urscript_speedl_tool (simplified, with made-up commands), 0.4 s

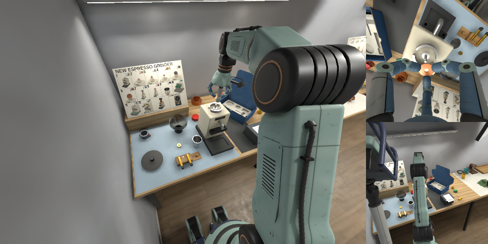R 181 379 535, 0 100 0, -95 0 -30, 24, tips 0 -22 132, 17 9 132, -17 9 132. Base. Camera 1463, 0 72 69, 100 0 0

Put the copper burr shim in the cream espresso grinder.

speedl(in_tool([0.001, -0.003, 0.016, 0.00, 0.00, 0.00]), a=5)
rq_move(237)
set_thumb([0.000, 0.000, 0.000])
set_index([0.000, 0.000, 0.000])
set_middle([0.000, 0.000, 0.000])
set_base([0.000, 0.000, 0.000])
